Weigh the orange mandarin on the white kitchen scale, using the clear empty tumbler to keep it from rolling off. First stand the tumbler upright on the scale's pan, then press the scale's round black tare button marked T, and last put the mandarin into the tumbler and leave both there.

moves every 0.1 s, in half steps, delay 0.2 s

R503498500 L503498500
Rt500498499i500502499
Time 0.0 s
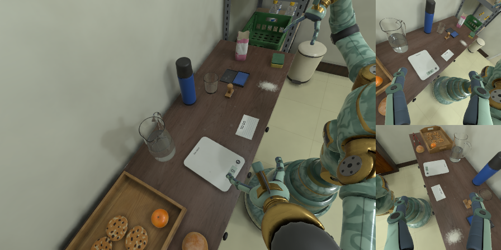C557 R582594390441564452434495575083t500451596i500549597e644617420 L522589278496563577595479522083t500550596i500451597e557610223

Rt500491495i500509495
Rt500483489i500517489
Rt500481485i500520485
Rt500485488i500516487
hold
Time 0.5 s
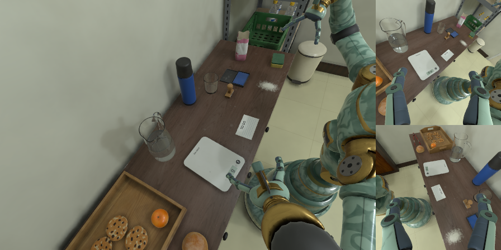C557 R582594390441564451434495575083t500432584i500566586e644617420 L522589278496563577595479522083t500550596i500451597e557610223

hold
Ri500504496
Ri500501498
R499504502500502500500t500511509i500488509
R490512505500508500500i500488509
R478524513498516499500t500510508i500495504
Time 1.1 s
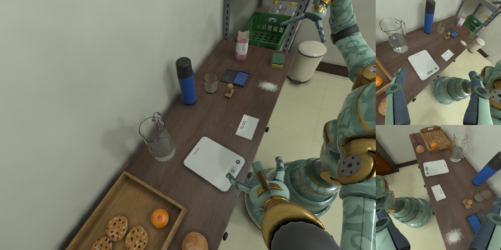C557 R581595391440564452434495575083t500429582i500567585e644617420 L522589278496563577595479522083t500550596i500451597e557610223

R463538521500524497500t500506504i500496503
R451550529500530497500t500499500i500498501
R446556532498536496500t500502502i500497502
R443560532500538494500
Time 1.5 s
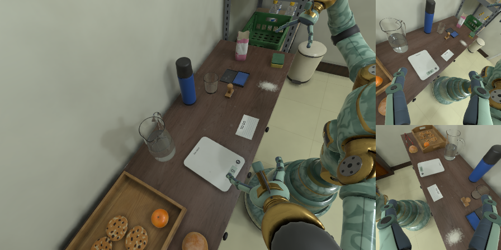C557 R573602395434565462447497585083t500439590i500560590e645620420 L522589278496563577595479522083t500550596i500451597e557610223

R443560532500538494500
R443558532498538496500
R441558534498538496500
R441560534500536497500
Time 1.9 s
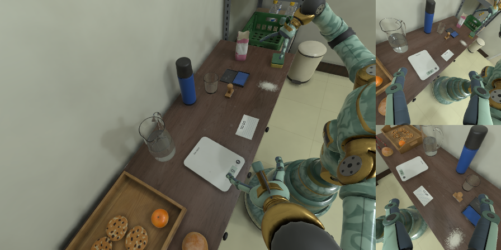C557 R560615403429568480473499596083t500441591i500558592e641623420 L522589278496563577595479522083t500550596i500451597e557610223

R443558532501536496500
R443558532500538494500
R441558534498538496500
R441560534498538496500
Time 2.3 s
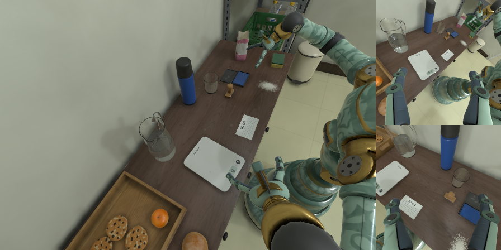C557 R547629410429570500500500600083t500441591i500558592e633629419 L522589278496563577595479522083t500550596i500451597e557610223

R441560534501538496500
R443558532501538496500
R443558532498538496500
R444556531498536496500
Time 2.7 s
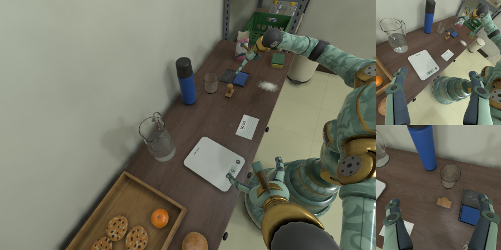C557 R535640417433572517524500597083t500441591i500558592e621634417 L522589278496563577595479522083t500550596i500451597e557610223

R448552529500532497500
R461540524500526497500
R476526516500518497500
R488512508501510498500
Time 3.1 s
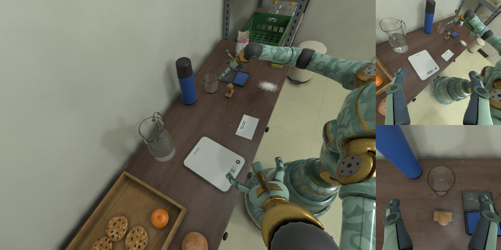C557 R523653424442575533550500587083t500441591i500558592e609638411 L522589278496563577595479522083t500550596i500451597e557610223

R497504503
hold
hold
hold
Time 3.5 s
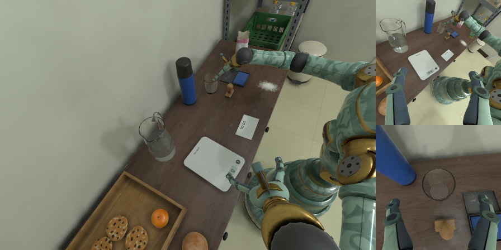C557 R521655425444575536554499584083t500441591i500558592e606638410 L522589278496563577595479522083t500550596i500451597e557610223

hold
R504498501
R504496501e500492503
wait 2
R502500501
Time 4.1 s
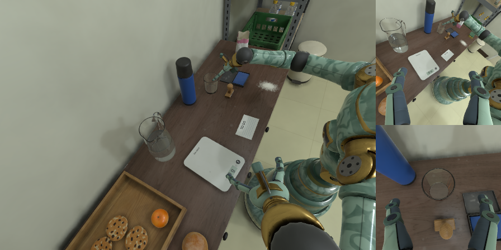C557 R521655425444575536554499584083t500441591i500558592e607637410 L522589278496563577595479522083t500550596i500451597e557610223

R498508506
R492520509t500509505i500494504
R483536514499500502500
R474550517i500494504
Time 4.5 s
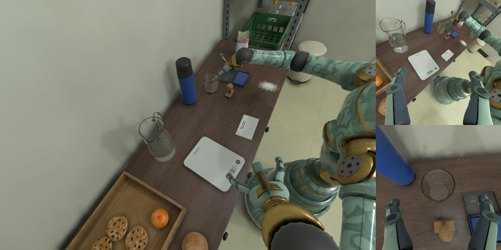C557 R519658427444575536554500584083t500446594i500556593e606638410 L522589278496563577595479522083t500550596i500451597e557610223

R476552516t500504501i500492502
R480544514i500491502
R484534512t500502500i500494501
R488524511t500502500i500495500
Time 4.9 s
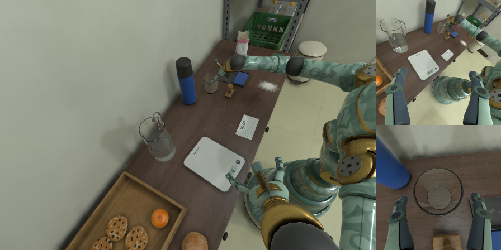C557 R514667430444575535554500584083t500451596i500547597e601641406 L522589278496563577595479522083t500550596i500451597e557610223

R495512506t500505500i500495500
Rt500505500
Rt500505500i500501500
Rt500503501i500494501
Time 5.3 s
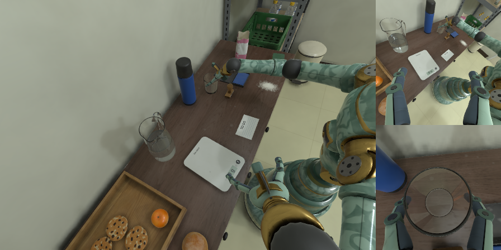C557 R512671431444575535554500584076t500455596i500542597e599641404 L522589278496563577595479522083t500550596i500451597e557610223

Rt500510502i500482501
Rt500517503i500471500
Rt500520502i500471499
Rt500521501i500470498
hold
Rt500519501
hold
R504486501
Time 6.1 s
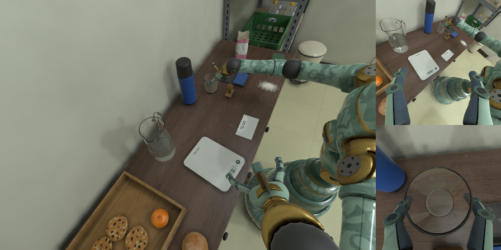C557 R512671431444575536554500584072t500458597i500541597e599641404 L522589278496563577595479522083t500550596i500451597e557610223

R503470500
R503446497
R504430490500498500500
R503438463500492500500e498476509
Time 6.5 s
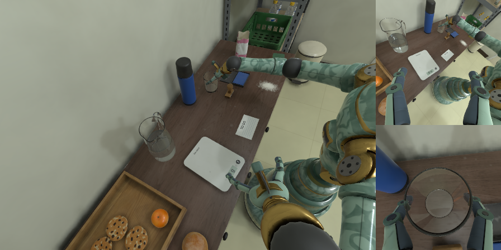C557 R512663431444575535554500584072t500458597i500541597e599639405 L522589278496563577595479522083t500550596i500451597e557611223

R498458432500484500500
R497478412500480500500
R494490403500478500500
R494496400500478500500
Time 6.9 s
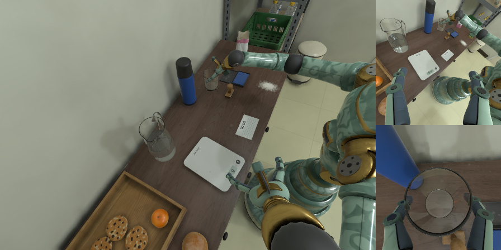C557 R511656418441575530545500589072t500458597i500541597e599637406 L522589278496563577595479522083t500550596i500451597e557611223

R496498398500478500500
R496498398500478500500e482506484
R494498400499476502500e479504482
R494498400499478502500e476506476
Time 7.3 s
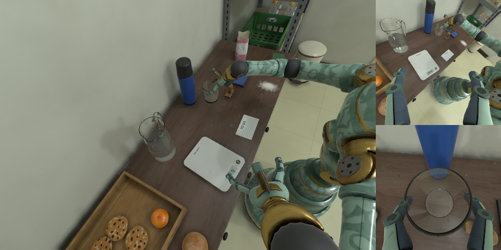C557 R509656393436575519528500596072t500458597i500541597e596640403 L522589278496563577595479522083t500550596i500451597e557611223

R494498400500478500500e471506472
R494496400500478500500e469504468
R494496400498478499500e468504464
R496498398498476499500e467502461
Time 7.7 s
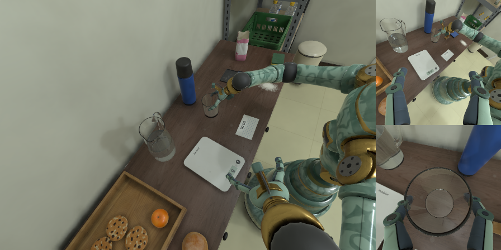C557 R508656374434575509513500599072t500458597i500541597e591641397 L522589278496563577595479522083t500550596i500451597e557610223

R496498398500476500500e466502460
R494496400500478500500e467500456
R496496401500478500500e465498451
R496496401499478502500e468496448
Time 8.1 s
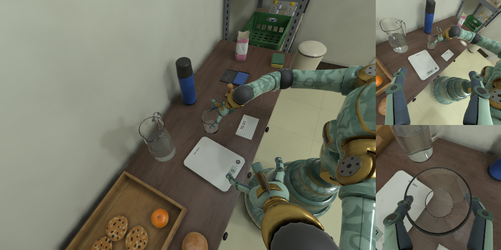C557 R506656349434575496494500600072t500458597i500541597e584642388 L522589278496563577595479522083t500550596i500451597e557610223

R494500403499478502500e469498447
R495510414500482500500e474500448
R498518429500488500500
R501520453
